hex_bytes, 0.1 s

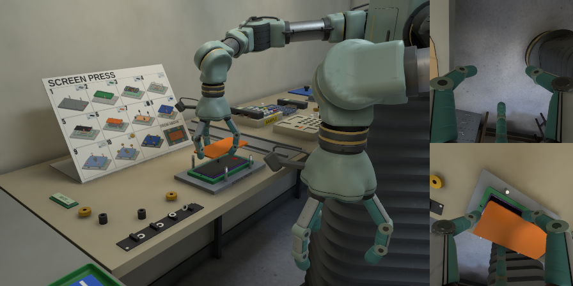R -4 345 911, 0 100 1, 65 -1 76, 81, tips 0 -48 147, 42 24 146, -43 25 146. L 165 309 432, 1 100 -1, -12 1 99, 95, tips 0 55 146, 48 -28 146, -48 -27 147. Base. Camera 1229, 0 34 94, 100 0 0

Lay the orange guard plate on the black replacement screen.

8038038008008008008908008008008008008008008008008008087FC800800800545800800800800800800800800800800800800
